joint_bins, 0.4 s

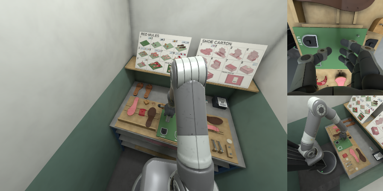R joints -17 40 -15 115 13 31 -11, 545 34 891, 1 -1 -100, 98 -18 2, 23, tips 0 -22 173, 30 24 177, 0 24 177, -30 23 177. Torso joints 841. Base. Camera 19 169 1710, 67 10 -73, 15 -99 0

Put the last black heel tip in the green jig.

141 161 123 53 109 181 122 51 128 123 131 128 130 129 128 130 129 128 131 129 128 128 128 128
